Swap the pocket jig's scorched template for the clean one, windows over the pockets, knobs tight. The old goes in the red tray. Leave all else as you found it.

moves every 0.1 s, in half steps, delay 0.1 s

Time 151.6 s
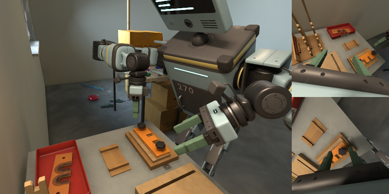C523 R490587410500598480490520597050e445533483 L521568341421560512516500599080e640547324

R434468513461420524516e491514624
R432466513461422530500e501516624
R435466515461426536505
R435464515462428540500
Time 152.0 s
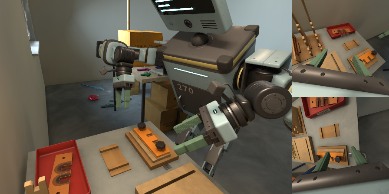C523 R475579413500588452435537566071e444537510 L521568341421560512516500599080e640547324

R437466515464434543505
R438468512464440547500
R442470512466444547503
R446470512470452545500
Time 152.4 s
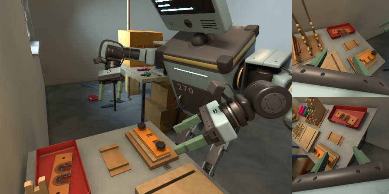C523 R464573415501574432407525526079e448540525 L521568341421560512516501599080e640547324

R456476512474462539500
R470484507481474529500
R482490503489486518500
R492494500
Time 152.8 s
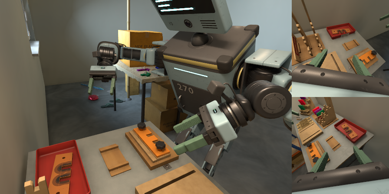C523 R455569417502561421400502500079e454542537 L521568342421560512515501599080e640547324

hold
hold
hold
hold
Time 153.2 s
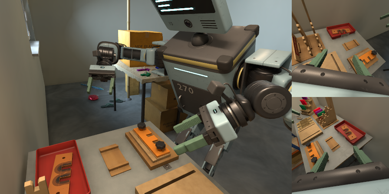C523 R455568417501560420400500498079e454542538 L521568341421560512515501599080e640547324

hold
hold
hold
hold
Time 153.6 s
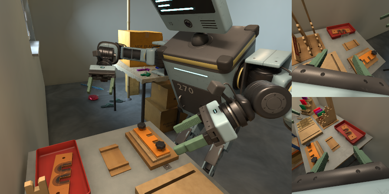C523 R455568417501560420400500499079e454542538 L521568341421560512515501599080e640547324

done
